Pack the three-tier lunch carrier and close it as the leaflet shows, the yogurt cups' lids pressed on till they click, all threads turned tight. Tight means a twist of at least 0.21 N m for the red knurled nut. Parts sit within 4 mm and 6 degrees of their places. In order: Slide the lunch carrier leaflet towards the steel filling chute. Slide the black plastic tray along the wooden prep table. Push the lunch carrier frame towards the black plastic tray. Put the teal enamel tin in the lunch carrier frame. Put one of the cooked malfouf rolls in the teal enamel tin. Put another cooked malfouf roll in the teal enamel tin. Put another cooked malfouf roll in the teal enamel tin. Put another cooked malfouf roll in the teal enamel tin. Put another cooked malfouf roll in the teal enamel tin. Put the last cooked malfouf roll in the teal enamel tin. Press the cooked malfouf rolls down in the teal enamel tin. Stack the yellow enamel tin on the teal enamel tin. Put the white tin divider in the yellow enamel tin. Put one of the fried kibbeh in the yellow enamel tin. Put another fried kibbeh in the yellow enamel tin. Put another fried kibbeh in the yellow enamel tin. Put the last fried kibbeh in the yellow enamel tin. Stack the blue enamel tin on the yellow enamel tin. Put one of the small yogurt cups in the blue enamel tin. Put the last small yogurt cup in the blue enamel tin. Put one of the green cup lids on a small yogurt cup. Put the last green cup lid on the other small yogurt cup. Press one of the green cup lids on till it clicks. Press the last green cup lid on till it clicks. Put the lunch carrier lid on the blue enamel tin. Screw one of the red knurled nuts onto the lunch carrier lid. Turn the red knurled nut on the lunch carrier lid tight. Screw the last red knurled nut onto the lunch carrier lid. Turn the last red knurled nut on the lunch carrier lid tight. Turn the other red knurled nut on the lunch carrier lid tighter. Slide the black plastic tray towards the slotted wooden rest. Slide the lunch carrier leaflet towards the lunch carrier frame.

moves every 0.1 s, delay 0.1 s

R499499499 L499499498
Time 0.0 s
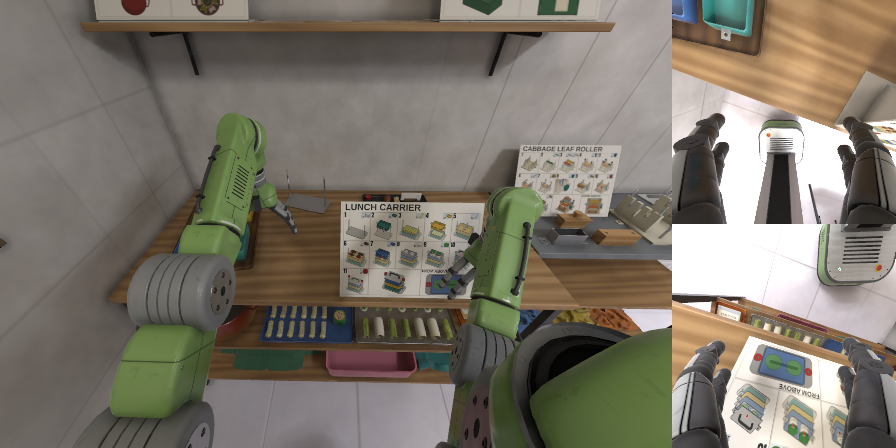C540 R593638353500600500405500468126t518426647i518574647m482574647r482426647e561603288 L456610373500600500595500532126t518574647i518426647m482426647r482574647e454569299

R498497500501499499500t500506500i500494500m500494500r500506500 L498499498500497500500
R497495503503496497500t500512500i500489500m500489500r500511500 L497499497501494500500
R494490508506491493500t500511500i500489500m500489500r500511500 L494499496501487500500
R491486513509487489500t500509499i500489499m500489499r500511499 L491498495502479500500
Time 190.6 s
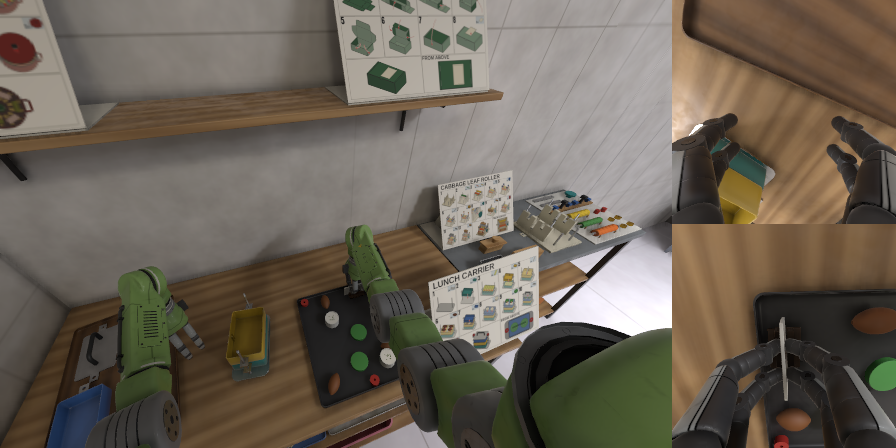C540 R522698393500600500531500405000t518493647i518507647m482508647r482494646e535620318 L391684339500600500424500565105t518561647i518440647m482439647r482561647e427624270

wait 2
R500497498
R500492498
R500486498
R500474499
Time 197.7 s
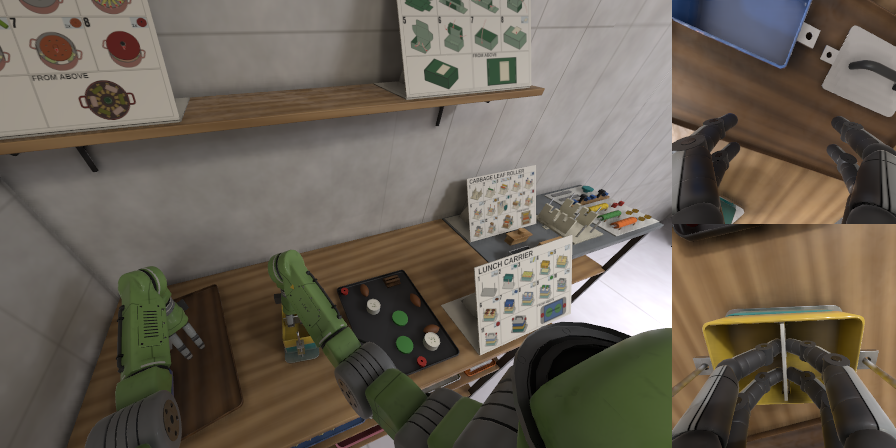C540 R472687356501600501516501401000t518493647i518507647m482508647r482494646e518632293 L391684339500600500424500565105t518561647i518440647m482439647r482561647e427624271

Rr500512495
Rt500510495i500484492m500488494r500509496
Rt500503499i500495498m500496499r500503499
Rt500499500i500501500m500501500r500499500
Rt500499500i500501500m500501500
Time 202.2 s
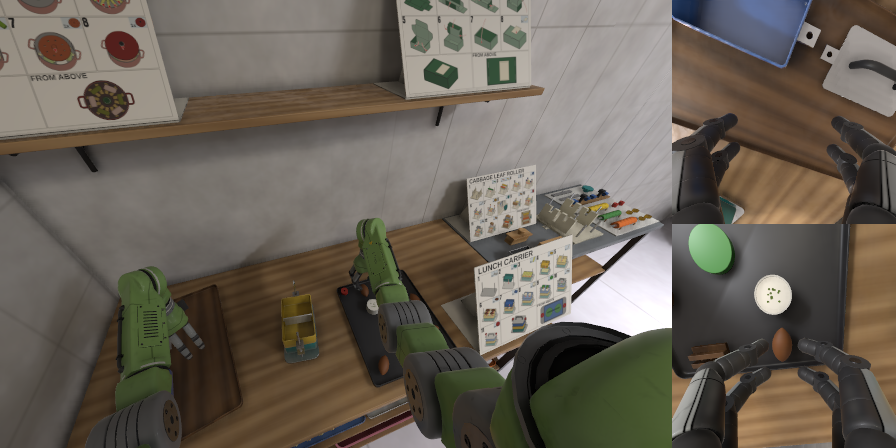C540 R530690392499600500402499478032t518476647i518524647m482524647r482476647e539625315 L390684339500600500424500565105t518561647i518440647m482439647r482561647e427624270

hold
hold
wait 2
R499499498
hold
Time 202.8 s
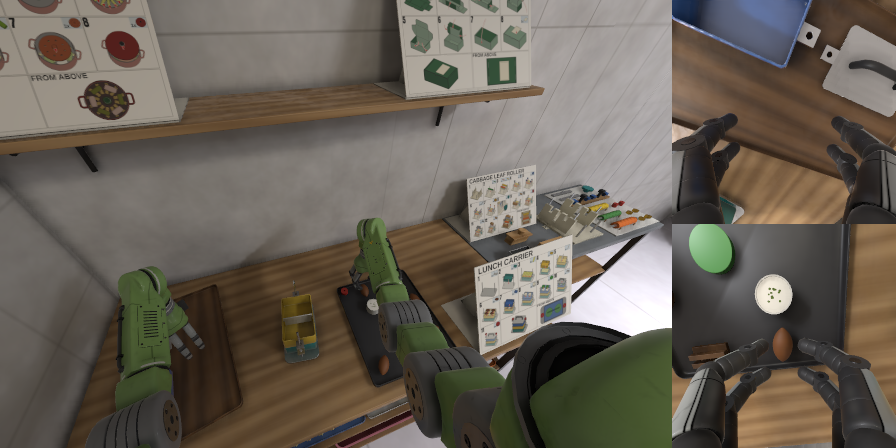C540 R530690392500600500403500478032t518476647i518524647m482524647r482476647e539625315 L390684339500600500424500565105t518561647i518440647m482439647r482561647e427624270

hold
hold
R500504499
R501510499
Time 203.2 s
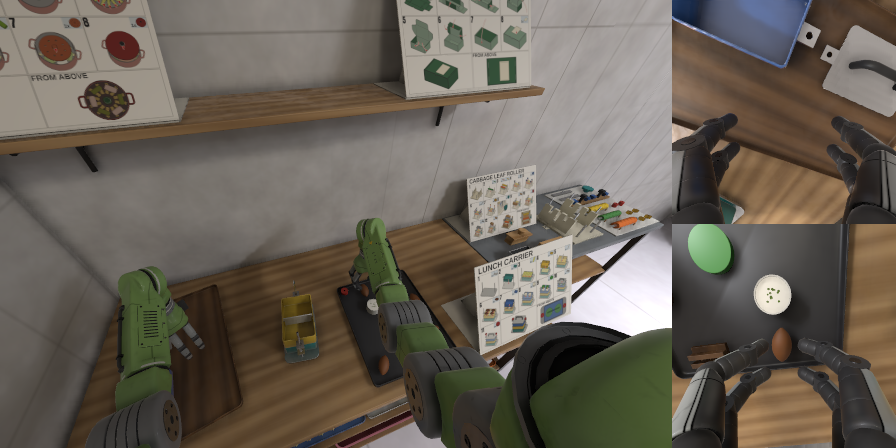C540 R530690392500600500403500478032t518476647i518524647m482524647r482476647e539625315 L390684339500600500424500565105t518561647i518440647m482439647r482561647e427624270

R502518499501501500500
R502523500501501500500
R501520499
R500511499
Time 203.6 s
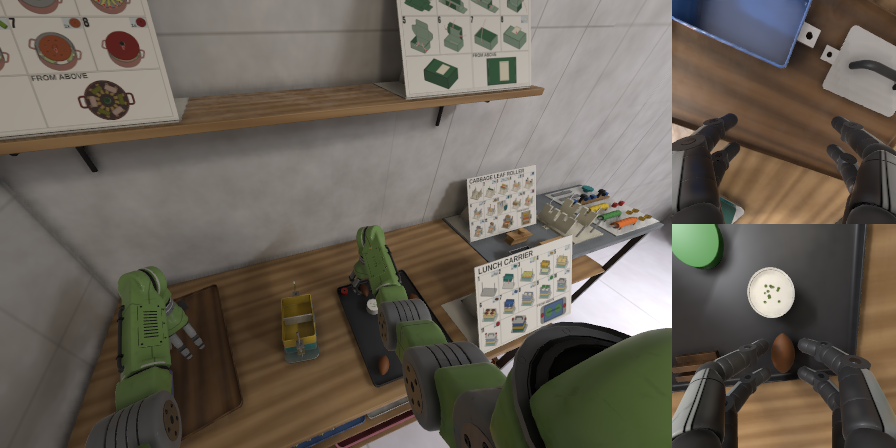C540 R531699393500600500402500479032t518476647i518524647m482524647r482476647e539625316 L390684339500600500424500565105t518561647i518440647m482439647r482561647e427624270

R500505498
hold
hold
Rt500504500i500497500m500497500r500503500
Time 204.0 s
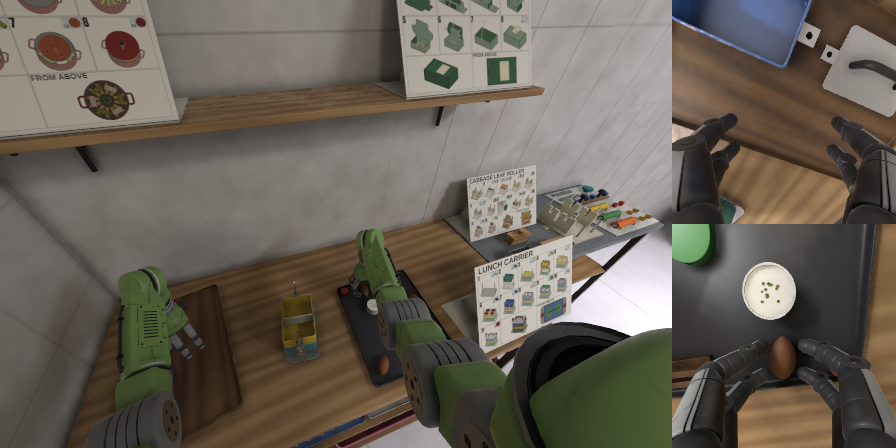C540 R531701393500600500402500479032t518476647i518524647m482524647r482476647e539625316 L390684339500600500424500565105t518561647i518440647m482439647r482561647e427624270

Rt500506500i500495500m500494500r500505500
Ri500495500r500506500
Rt500506500i500495500m500494500r500506500
Rt500506500i500495500m500494500r500506500
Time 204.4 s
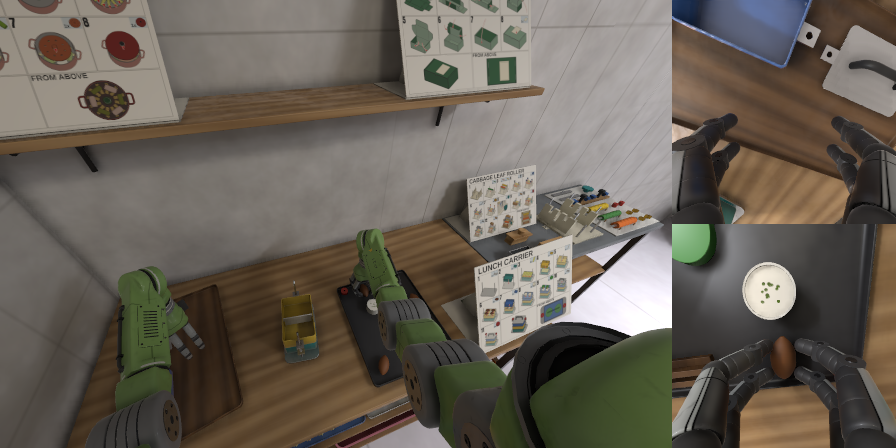C540 R531701393500600500402500479022t518482647i518519647m482519647r482481647e539625316 L390684339500600500424500565105t518561647i518440647m482439647r482561647e427624270

Rt500506500i500495500m500499500r500501500
Rt500501500i500495500
Rt500504498i500495498m500493498r500506498
R500498498t500506498i500493497m500490497r500510497
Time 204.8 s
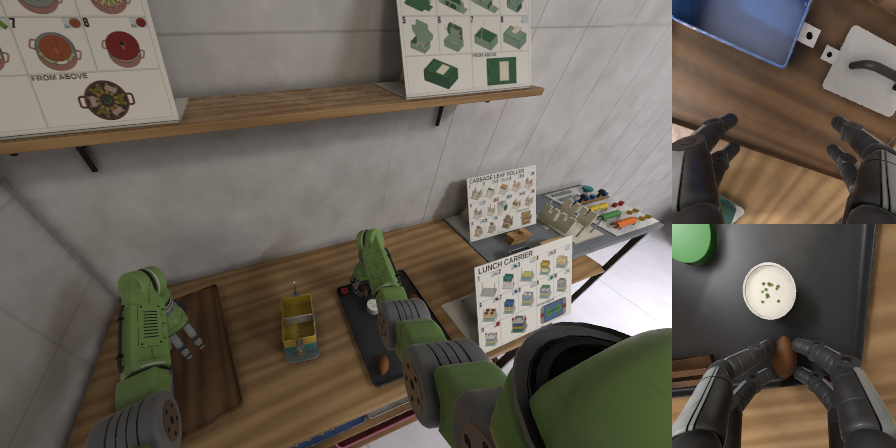C540 R531701393500600500402500479016t519484647i518516647m482518647r482482647e539625316 L390684339500600500424500565105t518561647i518440647m482439647r482561647e427624270

R501493499t500505498i500495498m500492498r500508498
R500484499
R499472498i500495498r500506498
R496464495m500493497
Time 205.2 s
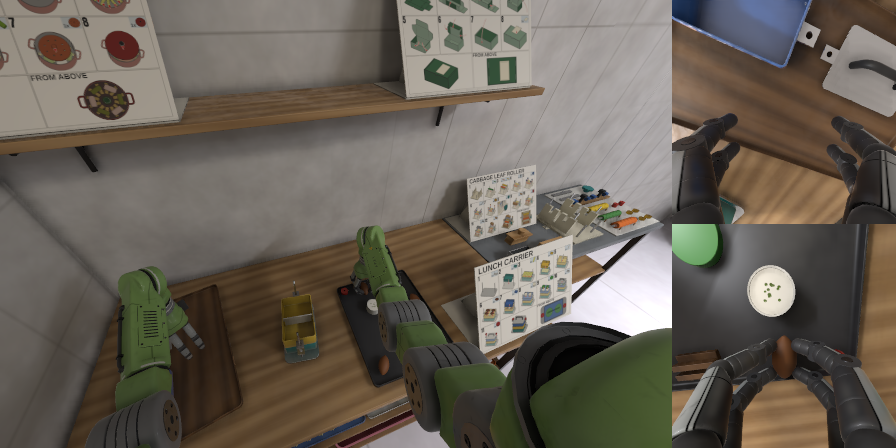C540 R530697392500600500402500478015t519485647i518516647m482517647r482483647e539625315 L390684339500600500424500565105t518561647i518440647m482439647r482561647e427624270

R485465489t500505498i500494497m500492497r500507497
R473472483499501500500m500491497r500508497
R462478477i500493498
R456481473499501500500m500492497
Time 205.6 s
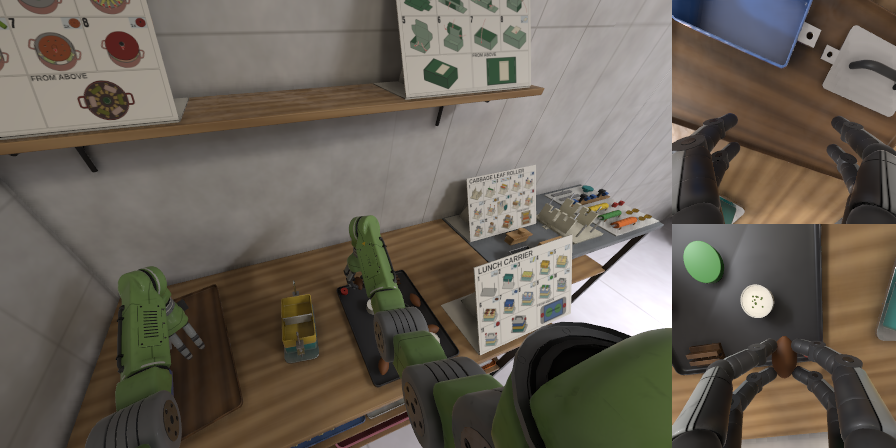C540 R522683388500600501402500479015t519486647i518516646m482517647r482484647e536627312 L390684339500600500424500565105t518561647i518440647m482439647r482561647e427624270

R453483471
R453484471499501500500
R453486471
R452490471499501500500
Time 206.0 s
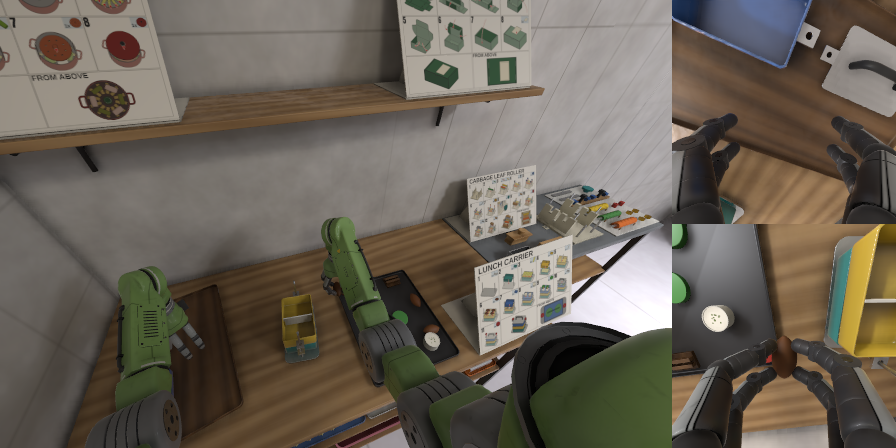C540 R500676375500600501402500481014t519486647i518516647m482517647r482484647e527629304 L391684339500600500424500565105t518561647i518440647m482439647r482561647e427624271

R452494471
R453497471500501500500
R455498473
R461499476500501501500
